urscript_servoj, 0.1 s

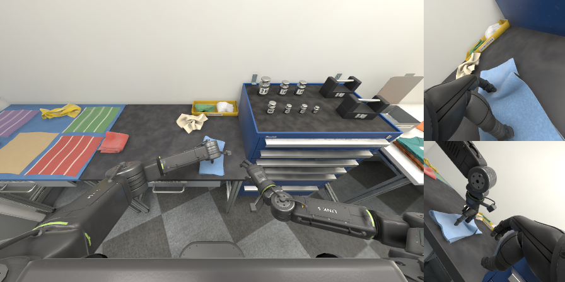R joints 28 62 -82 128 -44 -49 99, 419 -144 892, 54 20 -82, 77 28 57, 42, tips 13 12 104, 20 67 105, 6 67 105, -8 34 55, -18 34 49. L joints 50 13 -79 77 15 -73 80, 557 5 817, 0 0 -100, -99 -15 0, 76, tips 14 5 103, 19 -79 107, 5 -88 105, -8 -34 56, -18 -33 50. Torso joints 781. Base. Head 0 50. Camera 130 -2 1447, 64 0 -77, 0 -100 0
servoj([0.4833, 1.0870, -1.4230, 2.2263, -0.7750, -0.8557, 1.7243]) # right
rq_move(121) # right
set_thumb([0.013, 0.012, 0.104]) # right
set_index([0.020, 0.067, 0.105]) # right
set_middle([0.006, 0.067, 0.105]) # right
set_ring([-0.008, 0.034, 0.055]) # right
set_little([-0.018, 0.034, 0.049]) # right
servoj([0.8789, 0.2185, -1.3823, 1.3459, 0.2652, -1.2818, 1.3989]) # left
rq_move(14) # left
set_thumb([0.014, 0.005, 0.103]) # left
set_index([0.019, -0.079, 0.107]) # left
set_middle([0.005, -0.088, 0.105]) # left
set_ring([-0.008, -0.034, 0.056]) # left
set_little([-0.018, -0.033, 0.050]) # left
set_torso([0.781])
set_base([0.000, 0.000, 0.0000])
set_head([-0.0013, 0.8739])

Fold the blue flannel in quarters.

servoj([0.4838, 1.0868, -1.4229, 2.2263, -0.7740, -0.8557, 1.7237]) # right
rq_move(122) # right
set_middle([0.005, 0.066, 0.105]) # right
servoj([0.8695, 0.2251, -1.3837, 1.3647, 0.2558, -1.2971, 1.4132]) # left
rq_move(17) # left
set_thumb([0.015, 0.005, 0.103]) # left
set_index([0.019, -0.077, 0.107]) # left
set_middle([0.005, -0.087, 0.105]) # left
set_ring([-0.008, -0.034, 0.055]) # left
set_little([-0.018, -0.033, 0.051]) # left
set_head([0.0008, 0.8739])
